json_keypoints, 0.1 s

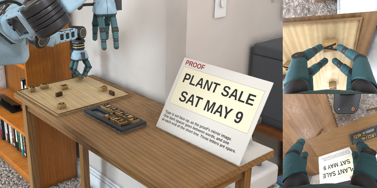R 343 -278 426, 0 0 -100, 0 100 0, 112, tips 19 -66 131, 19 66 131, -19 66 131, -19 -66 131. L 410 605 45, 2 -6 -100, 95 30 0, 30, tips 19 23 131, 19 -23 131, -19 -12 128, -19 13 129. Base. Camera 47 -1586 736, 28 90 -34, 95 -30 0
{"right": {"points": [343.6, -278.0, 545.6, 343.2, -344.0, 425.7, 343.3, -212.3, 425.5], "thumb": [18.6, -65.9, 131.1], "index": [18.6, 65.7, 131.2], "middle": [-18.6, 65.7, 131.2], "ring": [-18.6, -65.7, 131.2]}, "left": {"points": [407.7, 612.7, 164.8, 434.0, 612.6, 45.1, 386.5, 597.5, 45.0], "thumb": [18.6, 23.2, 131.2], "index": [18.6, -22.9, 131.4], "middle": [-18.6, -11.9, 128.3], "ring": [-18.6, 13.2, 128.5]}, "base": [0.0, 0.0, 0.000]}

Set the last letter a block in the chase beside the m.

{"right": {"points": [343.6, -278.0, 545.6, 343.2, -343.9, 425.7, 343.4, -212.2, 425.6], "thumb": [18.6, -65.8, 131.2]}, "left": {"points": [407.1, 588.4, 194.3, 425.1, 582.7, 74.4, 390.0, 577.3, 74.7], "thumb": [18.6, 20.2, 130.2], "index": [18.6, -16.9, 130.4], "middle": [-18.6, -17.5, 130.3], "ring": [-18.6, 19.3, 130.5]}}
